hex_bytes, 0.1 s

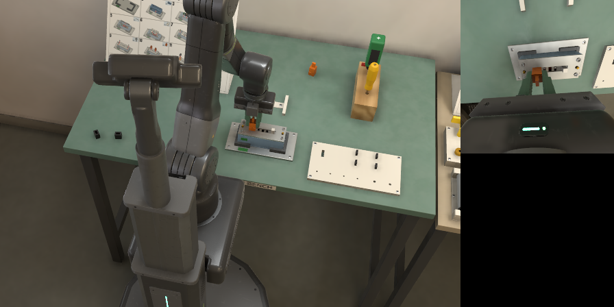R 92 1342 1113, 0 100 0, 98 0 -21, 19. Base. Camera 1432, 1 80 60, 100 -2 0

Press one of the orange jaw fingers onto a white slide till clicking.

800800819800800800FFF800800800
